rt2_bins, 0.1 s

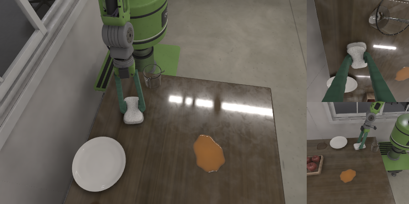R 155 -569 35, 7 -27 -96, 97 26 0, 52. Camera 345 -920 742, -13 48 -87, 98 19 -5

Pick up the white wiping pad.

0 133 125 135 128 128 128 164
